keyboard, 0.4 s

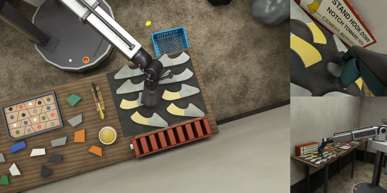R 22 1326 104, -12 99 0, 1 0 -100, 20, tips 15 16 122, 15 67 123, 6 36 86, -8 31 78, -18 32 70. Base. Camera 2144, 0 100 9, 100 0 0

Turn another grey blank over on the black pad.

> a4 r16 w1 l2 x18 thumb 0 6 -1 index 0 -6 -1 middle 0 -3 -7 ring 0 -2 -5 little 2 -1 -6
